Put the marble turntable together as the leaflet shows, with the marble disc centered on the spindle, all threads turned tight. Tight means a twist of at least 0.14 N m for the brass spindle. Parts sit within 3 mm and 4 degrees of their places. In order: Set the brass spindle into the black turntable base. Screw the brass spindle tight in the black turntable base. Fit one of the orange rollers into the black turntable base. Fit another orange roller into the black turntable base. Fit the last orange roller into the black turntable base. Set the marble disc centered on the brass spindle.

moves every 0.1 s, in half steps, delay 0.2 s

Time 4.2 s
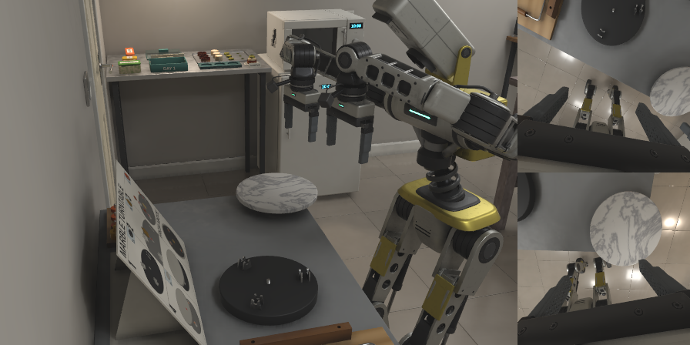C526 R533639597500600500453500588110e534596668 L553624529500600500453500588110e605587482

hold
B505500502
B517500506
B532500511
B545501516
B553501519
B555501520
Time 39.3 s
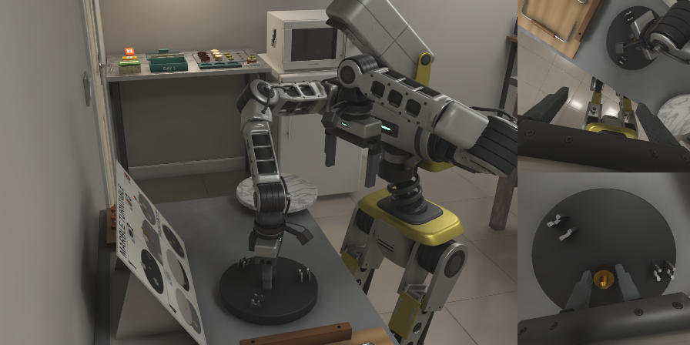C526 R509694501500600500499500400038e502605564 L550624499500600500445500584110e601588452

R500500500500400500500
R500500500500400500500e497508503
R500500500500400500500
R500500500500400500500
R500500500500400500500
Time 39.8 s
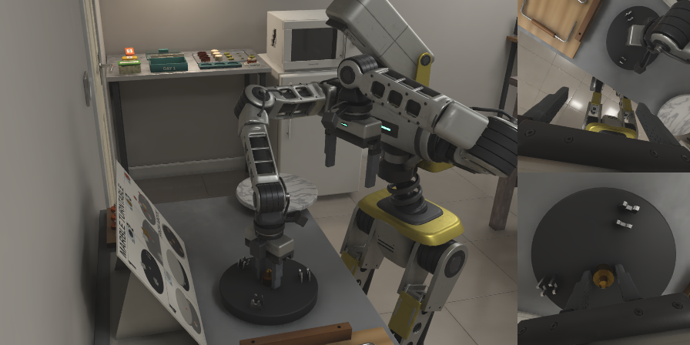C526 R509694501500600500580500440038e501608566 L550624499500600500445500584110e601589452

R500500500500408500500
R500500500498442499500
hold
R500500500500498500500
hold
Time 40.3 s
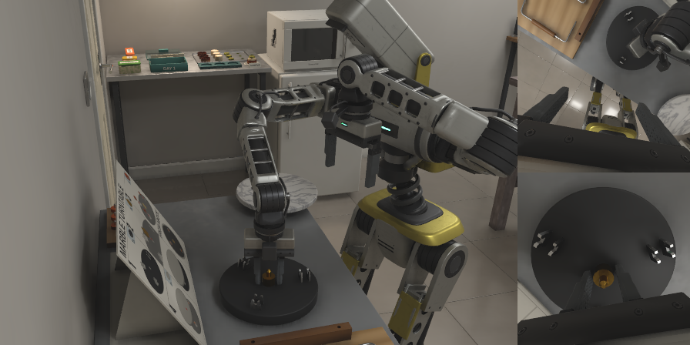C526 R509694501500600500600500499038e499611567 L550624499500600500445500584110e601589452

R500500500500500500462
hold
hold
R500500500
R500500500500508500500
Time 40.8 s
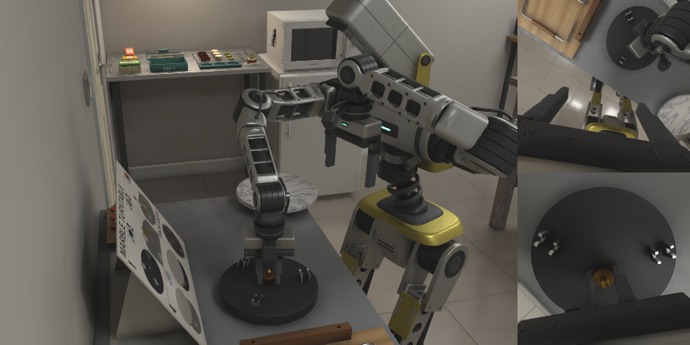C526 R509694501500600500600500499030e499611567 L550624499500600500445500584110e601589452

R500500500500546500500
R500500500500586500500
R500500500500604500500e507484492
R500500500500608500500
R500500500500608500500
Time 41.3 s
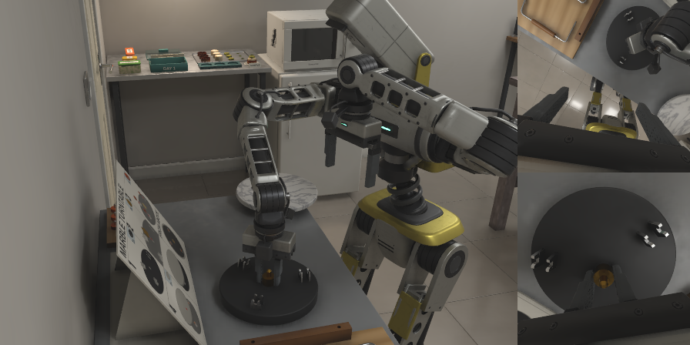C526 R509694501500600500586500449030e500609566 L550624499500600500445500584110e601588452

R500500500500608500500
R500500500501608498500
R500500500501604498500
R500500500500580500500
R501500498500554500500
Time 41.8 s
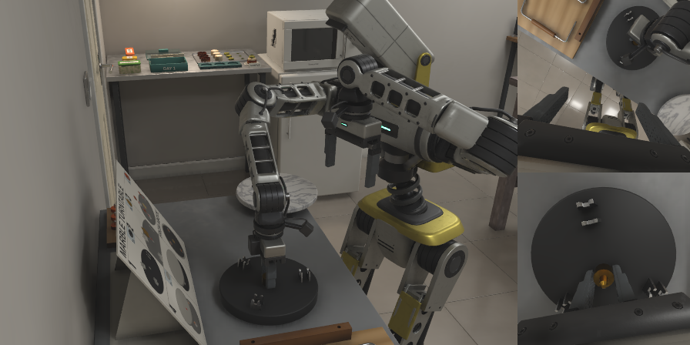C526 R509694501500600500512500401030e502606565 L550624499500600500445500584110e601588452

R501500498500542500500e508486494
R501500498500542500500
R501500498500542500500
R500500500500540500500
R500500500500540500500
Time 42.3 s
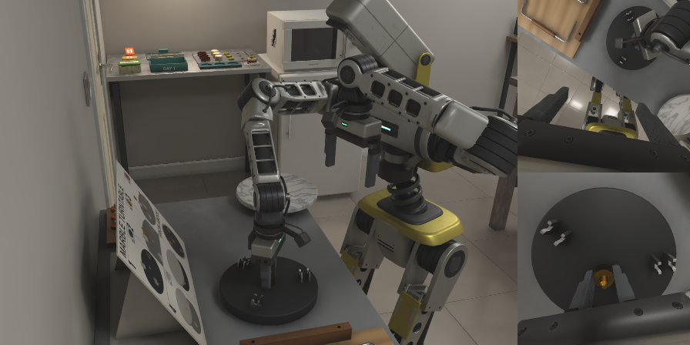C526 R509694501500600500464500407030e503603564 L550624499500600500445500584110e601588452

R500500500500538500500
R500500500500524500500
R500500500500510500500
hold
hold
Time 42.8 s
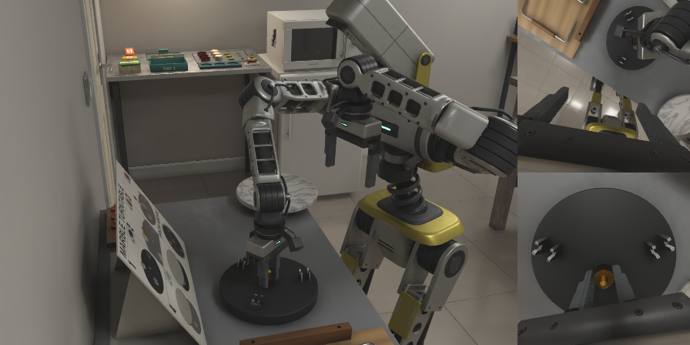C526 R509694501500600500439500421029e504602563 L550624499500600500445500584110e601588452

R500500500500518500500
R500500500500532500500
R500500500500524500500
hold
hold
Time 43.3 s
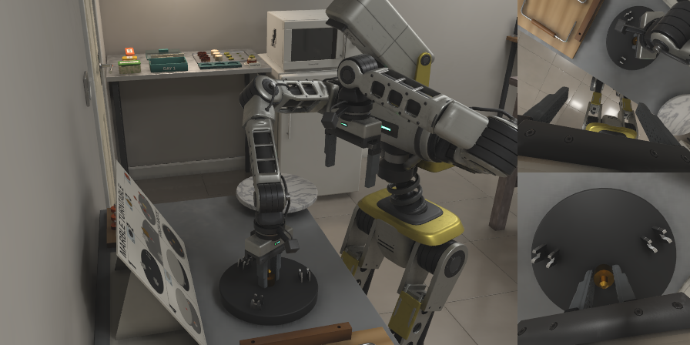C526 R509694501500600500428500430030e505601563 L550624499500600500445500584110e601588452

R500500500500518500500
R500500500500532500500
R500500500500524500500
R500500500500510500500
hold
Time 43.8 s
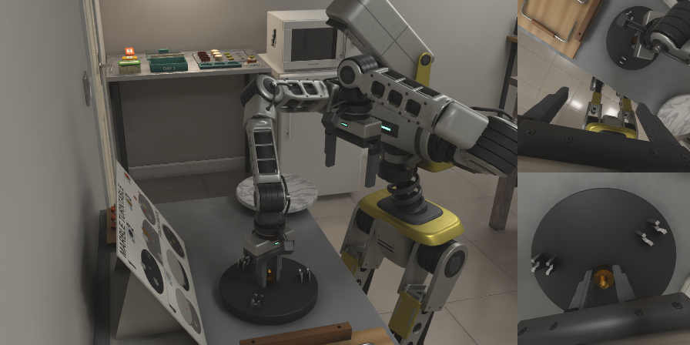C526 R509694501500600500419500441030e505601562 L550624499500600500445500584110e601588452

hold
R500500500500502500510
R500500500500502500509
hold
hold
R500492500
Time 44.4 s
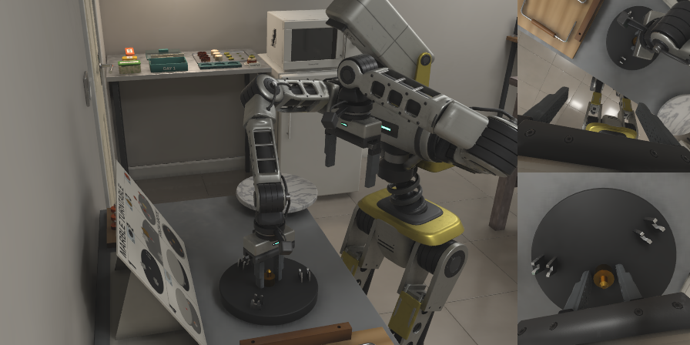C526 R509694501500600500418500443038e505601562 L550624499500600500445500584110e601588452

R500480500
R500462500
R500444500
R495426502500498500500
R492408506499496502500
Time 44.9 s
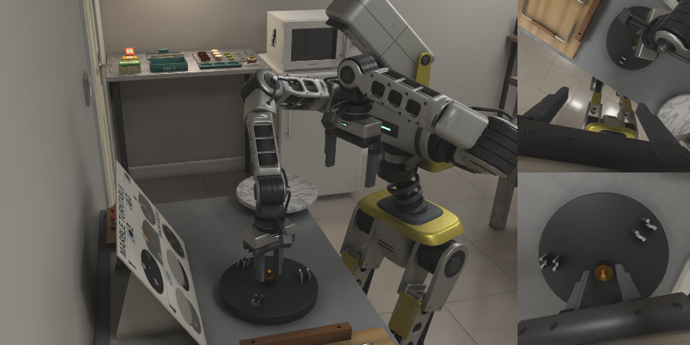C526 R509688501500600500418500443038e505598563 L550624499500600500445500584110e601588452

R483394513499494504500
R474388520500490506500
R458388528499486508500
R447394534500480513500
R436404543498476516500
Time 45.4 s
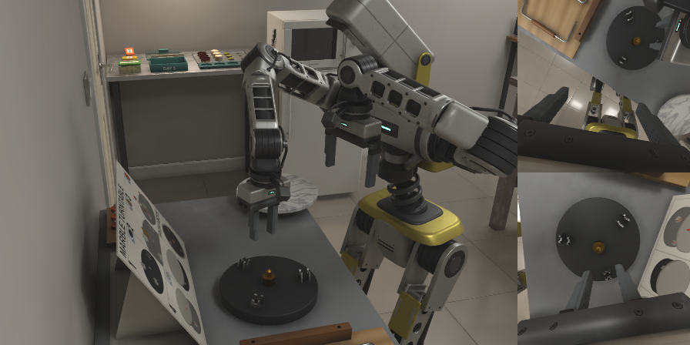C526 R504661504496600499422496438038e505583572 L550624499500600500445500584110e601588452

R427416548500472519500
R418428556501470520500
R411440559503468522500
R405454564502468524500
R402466567505468523500
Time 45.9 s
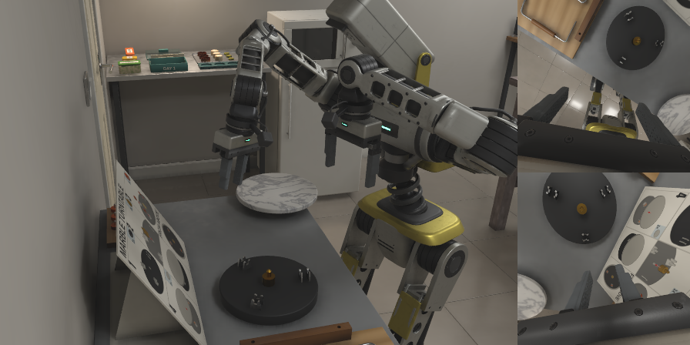C526 R482635519478597495444483419038e503572593 L550624499500600500445500584110e601588452

R399478568505470523500
R399490568506470524500
R398500570508470524500e479528565
R398510570508472524500e477538564
R399524568508472524500e474550561
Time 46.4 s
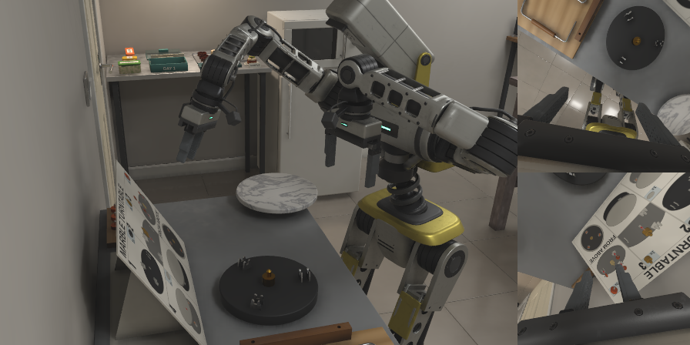C526 R454630537460591490475479406038e498575611 L550624499500600500445500584110e601589452

R402536565510472525500e478552556
R407546562512474526500e479558552
R412556562513474524500
R418568558513476524500e485562541
R424578551511478523500e487562531
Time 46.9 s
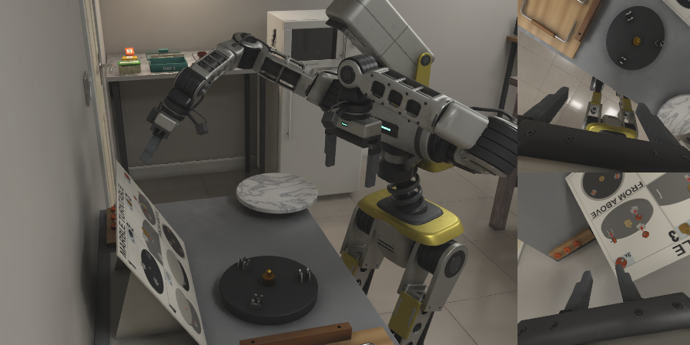C526 R428641555444581486504486401038e493589626 L550624499500600500445500584110e601588452

R433588546510482520500
R441596540509486516500e489560513
R452602532508488513500e489558502
R463602525505492510500e489554494
R476588515502496505500e491544488
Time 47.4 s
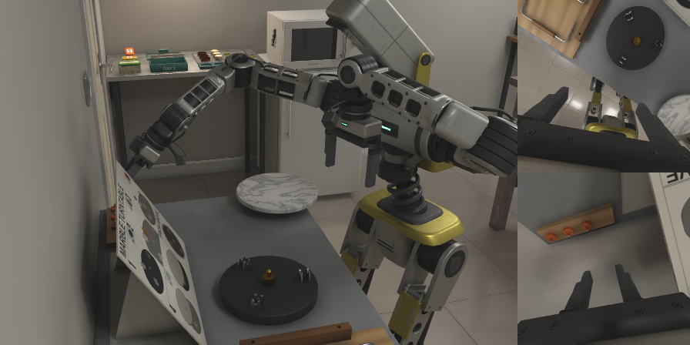C526 R411665567433572483522498402038e489605631 L550624499500600500445500584110e601588452

R487568508501498503500e493528485
R494552504
R497542503
R497528503500500500500
hold
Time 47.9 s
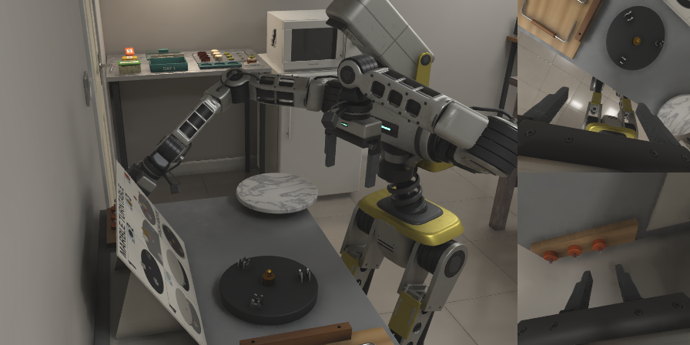C526 R407683570432571483524500403038e488613629 L550624499500600500445500584110e601588452

hold
hold
hold
R496510499
R491520497
R487530495
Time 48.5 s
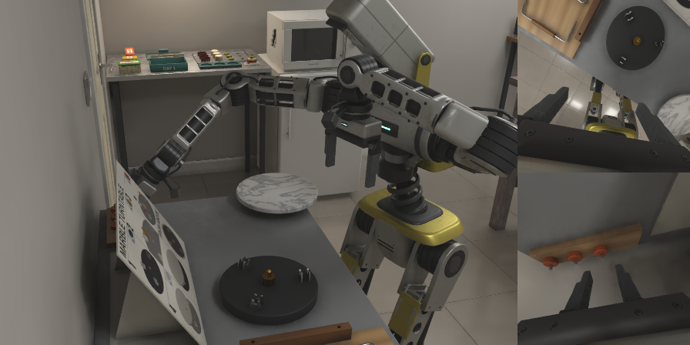C526 R406685570431571483524500403038e487615628 L550624499500600500445500584110e601588452

R487536495
R492536497
R494528500
R496518499
R498510499
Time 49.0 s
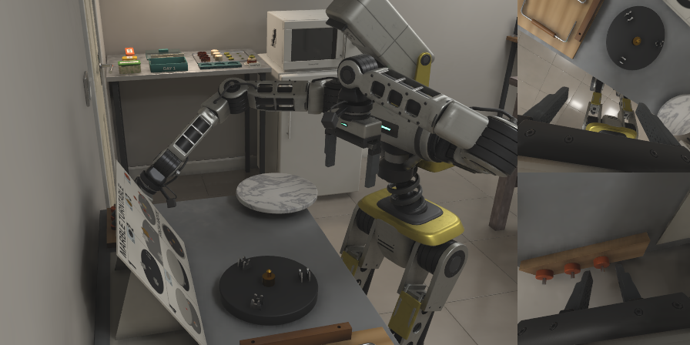C526 R404694569432571483524500403038e486620623 L550624499500600500445500584110e601588452

hold
R499502502
R500500500500500500462
R500500500
hold
hold
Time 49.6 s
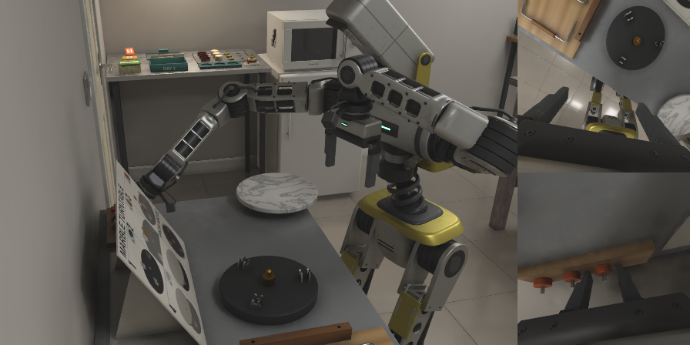C526 R403696569432571483524500403038e486621622 L550624499500600500445500584110e601588452

hold
hold
hold
hold
R500486500
R504472501
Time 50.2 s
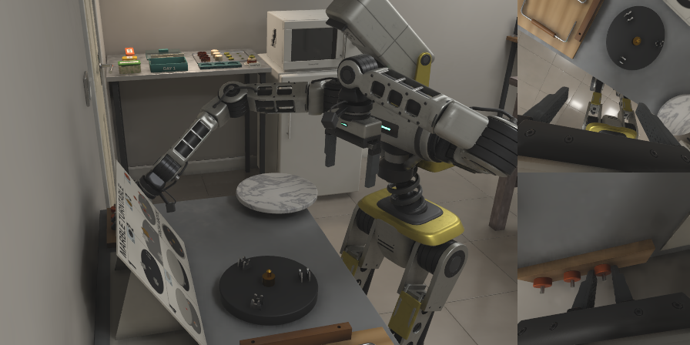C526 R403696569432571483524500403025e486621622 L550624499500600500445500584110e601588452

R521456512501500496500
R542444519501500492500
R571442515502502482500
R598450499506500470500
R610460482508500460500
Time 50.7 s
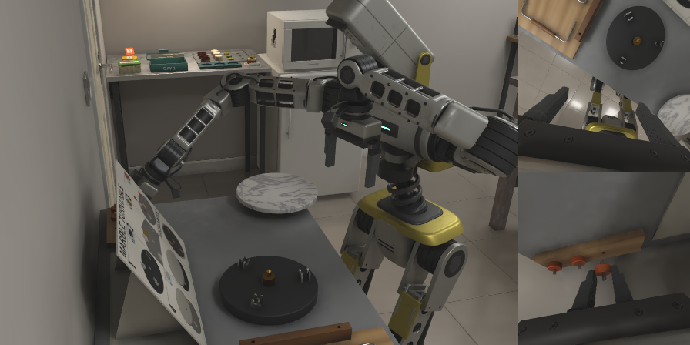C526 R412684572436575484524499403025e489613632 L550624499500600500445500584110e601588452

R615472471509500457500
R615480463510500455500
R614484456510500455500
R614490449509500457500
R615492446509500458500
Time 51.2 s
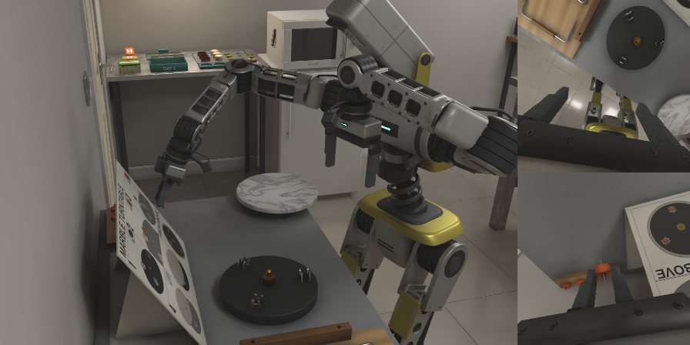C526 R439676566465593490523498403025e490607634 L550624499500600500445500584110e601588452

R614494443508500460500
R611496440508500460500
R610500437510500461500e490498433
R608500437510500461500e492502427
R605502433507502462500e495510426
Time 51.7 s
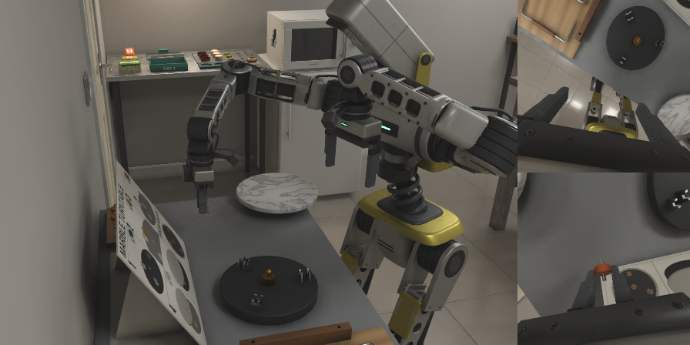C526 R473674549505600499522498403025e487605618 L550624499500600500445500584110e601588452

R602504430507502462500e498518423
R600506430508500460500e502526418
R596506428509500458500
R591508424510500459500
R585510422510500459500
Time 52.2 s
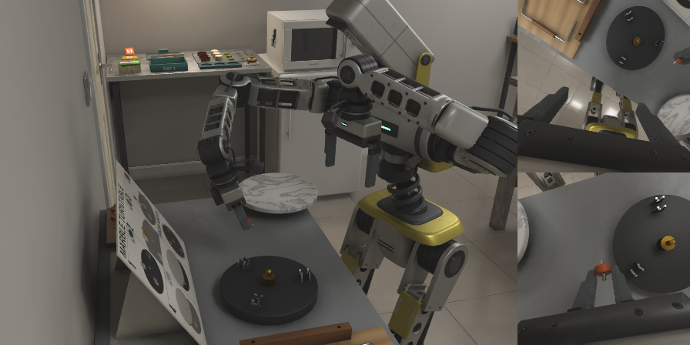C526 R498675532537593507521499402025e486608601 L550624499500600500445500584110e601588452

R575514421509500463500
R560518422507502469500e544542407
R540520429504502478500
R522522440502502488500
R507518458500500494500
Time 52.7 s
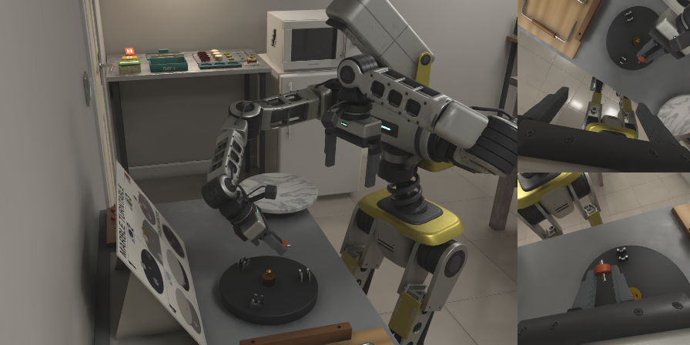C526 R518679511566574514520500402025e494621575 L550624499500600500445500584110e601588452

R501512475
R498506489
hold
hold
hold
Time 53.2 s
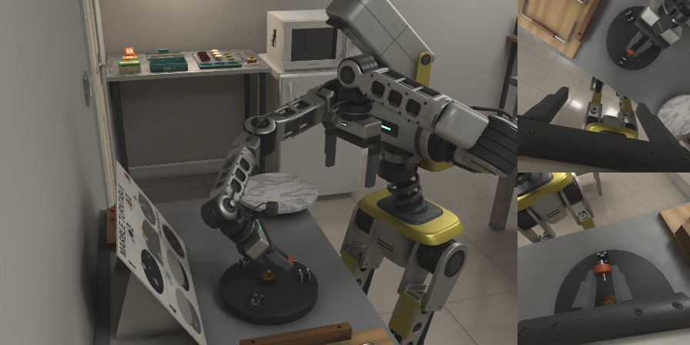C526 R520682503569571514520500402025e504627562 L550624499500600500445500584110e601588452

hold
hold
R498498499
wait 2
R500500500
hold
R502500501
R510502501
R521504506
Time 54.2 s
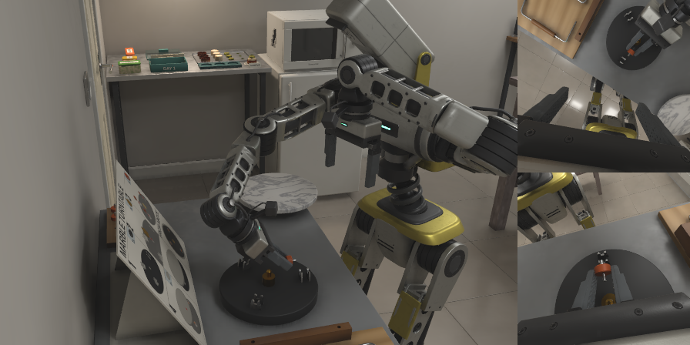C526 R520682503569571514521500402025e504627562 L550624499500600500445500584110e601588451

R533506508502502501500
R539508510
R531516507
R519524505
R510528501
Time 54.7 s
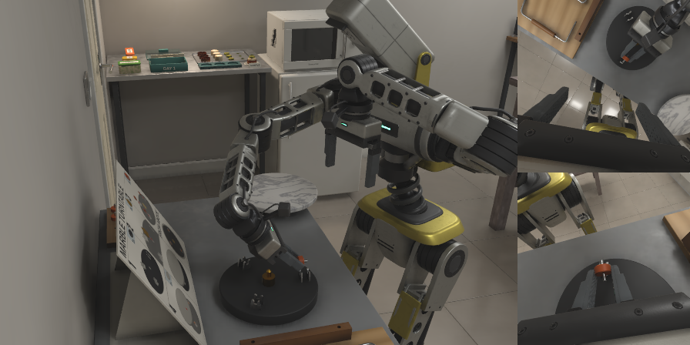C526 R527684505569571514520500402025e501626565 L550624499500600500445500584110e601588451

R504528501
R500522500
R500518500
R500512500
R500506500
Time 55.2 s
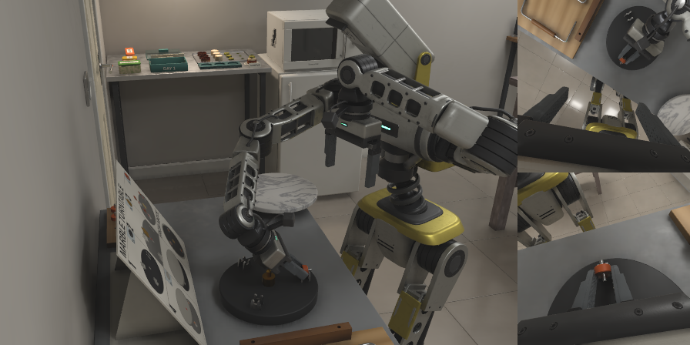C526 R529691505569571514520500402025e502630565 L550624499500600500445500584110e601588451

hold
hold
R500502500500500500513
hold
hold
hold
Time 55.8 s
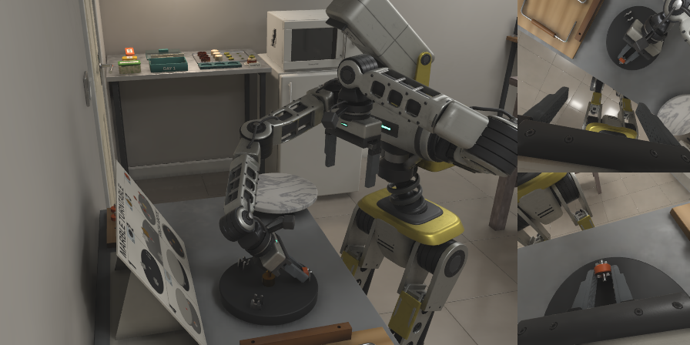C526 R529692505569571514520500402038e502631565 L550624499500600500445500584110e601588451

R500496500
R500484500
R497470501
R492446506497496501500
R483426511492490504500
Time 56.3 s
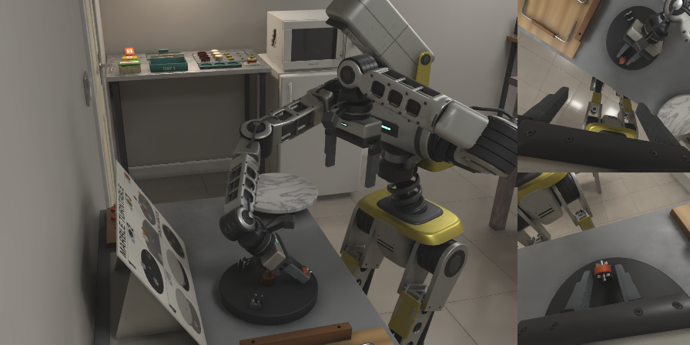C526 R529690505569571514520500402038e501629566 L550624499500600500445500584110e601588451

R461416524486478510500
R440420538478466515500
R424434547474456520500
R417450553472448524500
R413462554473444522500
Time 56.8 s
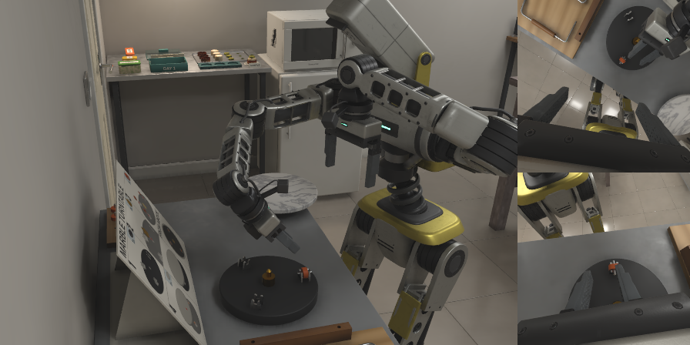C526 R519670511559579516539490408038e495614574 L550624499500600500445500584110e601588451

R410470555475440521500
R407476558481440523500e488462545
R404480559484440522500
R403486558488440521500
R402490560491440520500
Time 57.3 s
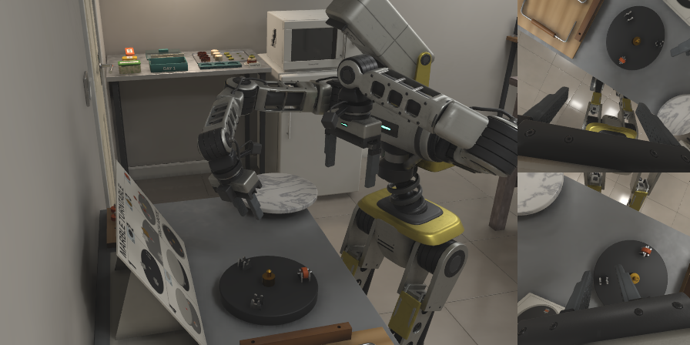C526 R497661525533592521579485441038e491606585 L550624499500600500445500584110e601588452

R401494562495440519500
R399498562498442518500
R400502560501442520500
R400504560503442520500
R400508560508440520500
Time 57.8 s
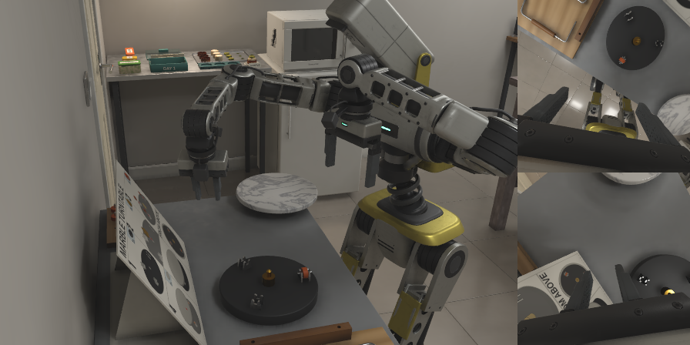C526 R467659543500597523600501498038e488602601 L550624499500600500445500584110e601589452

R400510560510440519500e498496542
R402514560515442518500
R403518558517442519500
R406524555520440520500
R408526556524442521500
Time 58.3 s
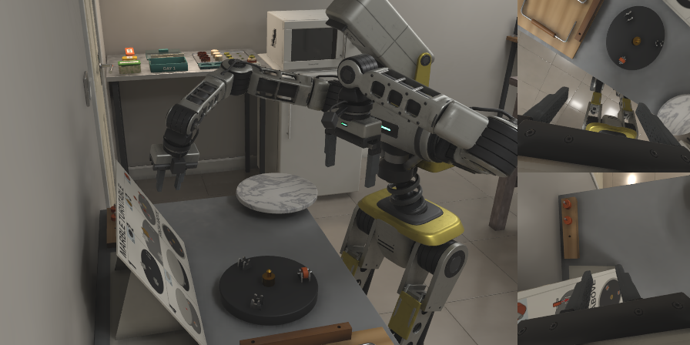C526 R442661558472593524587514547038e487601610 L550624499500600500445500584110e601588452

R410532555529444521500
R412540551529448521500
R419552547527454518500
R429558543524464515500
R446558532517476511500
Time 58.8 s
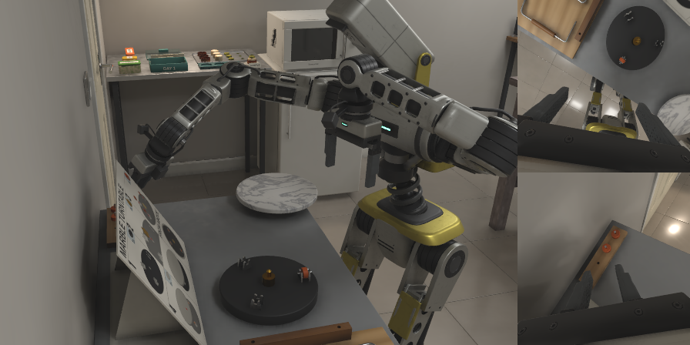C526 R415670574441578521544509589038e486608620 L550624499500600500445500584110e601589452

R465552521510486508500
R481540510505494504500
R492528506502498501500
R497516501
hold
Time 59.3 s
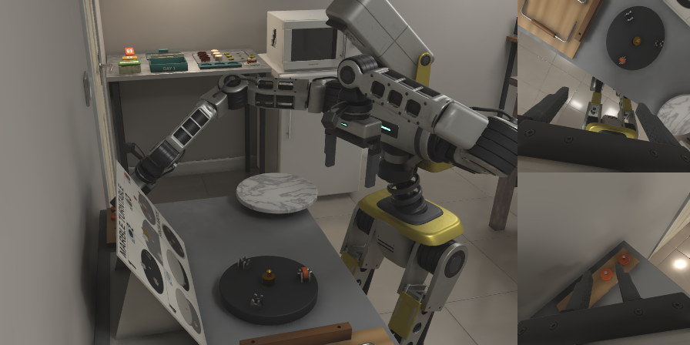C526 R404684581432571520528500596038e486615618 L550624499500600500445500584110e601588452

hold
hold
R496508501
R490520503
R486532503
R487536502
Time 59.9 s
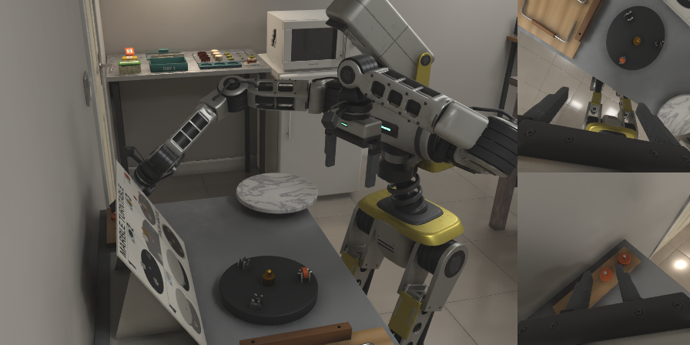C526 R403686581432571520528500596038e486616617 L550624499500600500445500584110e601588452

R491534501
R493526502
R496518501
R497512501
R499504502501500503500
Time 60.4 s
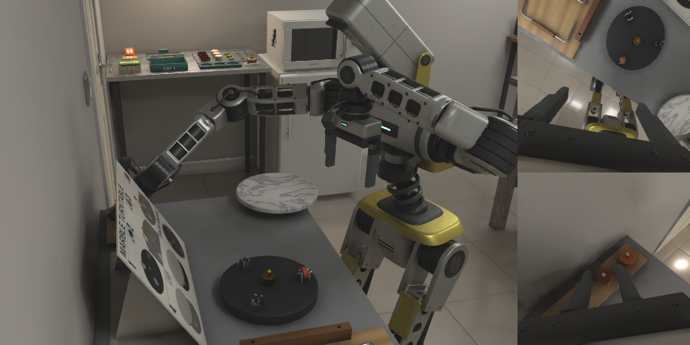C526 R400695581433571520528500596038e486623613 L550624499500600500445500584110e601588452

hold
hold
R500500500
R500500500498500499462
hold
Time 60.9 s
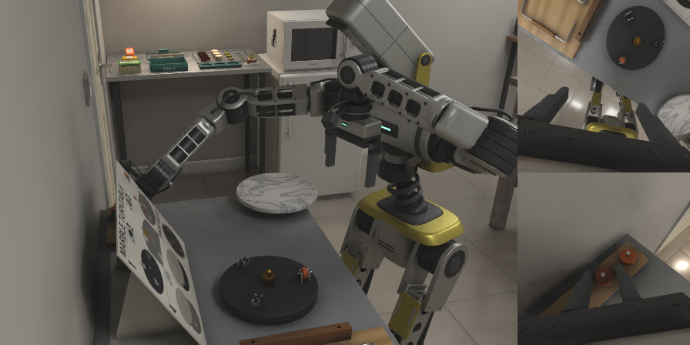C526 R400696582432570520528500596038e486623613 L550624499500600500445500584110e601588452

R500500500
hold
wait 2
R500486500
R504470501
R521452514497500497500e500456540
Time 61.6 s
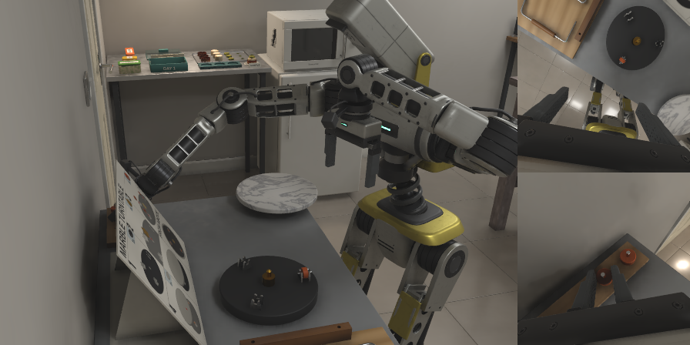C526 R400695582432571520528501596025e486622613 L550624499500600500445500584110e601589452

R542442524492500493500
R570440517481504482500
R592446499472506473500
R603458480463506466500
R605470468461508461500
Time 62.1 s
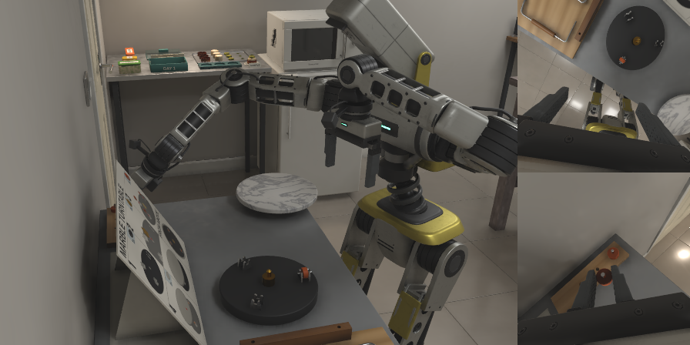C526 R414680584441580511531510595025e489610631 L550624499500600500445500584110e601588451

R607478456462510459500
R608484447464510457500
R608490441467510456500
R608494437469510455500e504502508
R605498432472512454500e499502497
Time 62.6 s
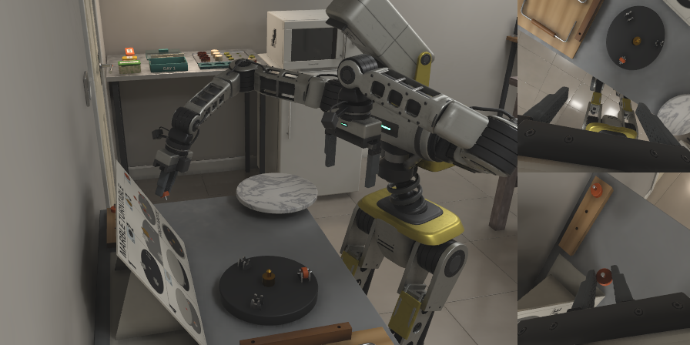C526 R443674573474595484546526585025e493609643 L550624499500600500445500584110e601588451

R603500426472512454500e495502490
R599504425475510453500
R595504424475510451500
R589508417478510450500
R581512416480510450500
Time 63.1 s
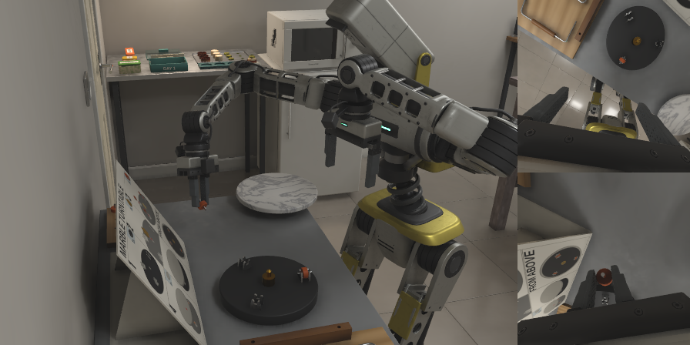C526 R470675554513592462565521573025e492611640 L550624499500600500445500584110e601588452

R569516414482508451500
R556520416486506457500
R536522424490504469500
R519522437494504481500e489524443
R505518457497502490500
